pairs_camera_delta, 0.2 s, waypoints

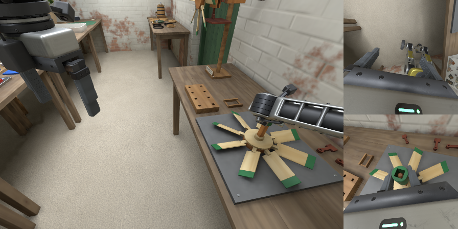R 377 7 584, 59 14 79, 66 48 -58, 35. L -196 -24 287, 0 77 63, 94 21 -26, 110. Base. Camera 539, 0 -77 -63

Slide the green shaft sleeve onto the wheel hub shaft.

R: position x=+0 y=+22 z=+18 rotation rx=+0.0 ry=+0.0 rz=-0.1 grip=-10 | L: position x=+0 y=+0 z=+0 | base forward=+0 left=+0 turn_left=+0.0
